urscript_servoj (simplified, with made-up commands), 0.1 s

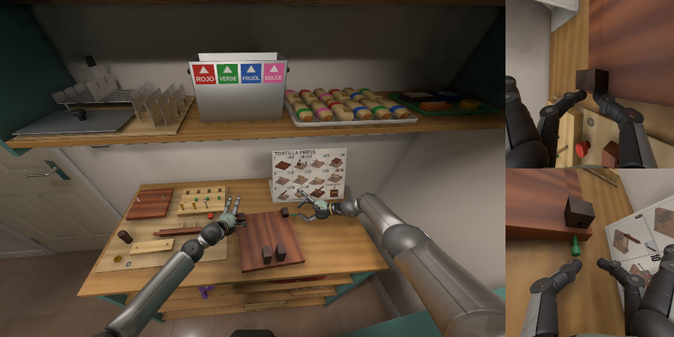R joints 48 28 -41 22 -65 21 46, 658 -251 50, 35 74 -58, 86 -1 51, 22, tips 0 -21 145, 23 103 129, 0 19 146, -23 101 131. L joints 6 20 -32 96 -9 -42 45, 600 79 67, 69 -29 -66, -70 -5 -71, 8, tips 0 14 145, 23 -103 129, 0 -12 146, -23 -101 131. Torso joints 922. Base. Head 0 41. Camera 140 -1 797, 75 0 -66, 0 -100 0
right: servoj([0.8421, 0.4851, -0.7097, 0.3783, -1.1423, 0.3652, 0.8001])
right: rq_move(210)
right: set_thumb([0.000, -0.021, 0.145])
right: set_index([0.023, 0.103, 0.129])
right: set_middle([0.000, 0.019, 0.146])
right: set_ring([-0.023, 0.101, 0.131])
left: servoj([0.1058, 0.3484, -0.5540, 1.6802, -0.1599, -0.7293, 0.7924])
left: rq_move(238)
left: set_thumb([0.000, 0.014, 0.145])
left: set_index([0.023, -0.103, 0.129])
left: set_middle([0.000, -0.012, 0.146])
left: set_ring([-0.023, -0.101, 0.131])
set_torso([0.922])
set_base([0.000, 0.000, 0.0000])
set_head([-0.0012, 0.7169])

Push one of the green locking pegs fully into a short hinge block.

right: servoj([0.8369, 0.4828, -0.6994, 0.3859, -1.1405, 0.3548, 0.8014])
right: rq_move(211)
right: set_ring([-0.023, 0.103, 0.128])
left: rq_move(237)
left: set_index([0.023, -0.102, 0.129])
left: set_middle([0.000, -0.012, 0.147])
left: set_ring([-0.023, -0.102, 0.129])
set_base([0.000, 0.000, 0.0002])
